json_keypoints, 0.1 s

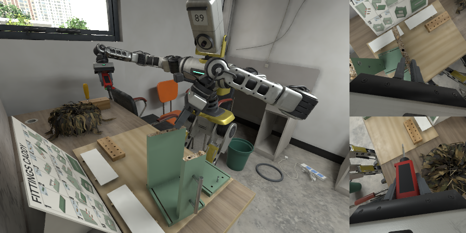R 403 -444 243, 15 53 -84, 96 -29 -1, 42. L 480 199 265, 34 -32 -89, -75 -66 -5, 15. Base. Camera 869 530 533, -67 -60 -43, -69 72 6
{"right": {"points": [384.5, -507.6, 343.2, 372.9, -435.2, 243.3, 432.1, -453.1, 242.6]}, "left": {"points": [439.7, 237.5, 371.2, 466.8, 187.3, 264.1, 493.5, 210.6, 265.8]}, "base": [0.0, 0.0, 0.000]}

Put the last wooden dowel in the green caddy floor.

{"right": {"points": [384.2, -507.8, 344.2, 377.4, -436.7, 244.3, 427.1, -451.8, 243.7]}, "left": {"points": [439.3, 237.6, 372.0, 464.4, 185.5, 264.8, 495.7, 212.7, 266.9]}, "base": [-0.1, 0.0, 0.000]}
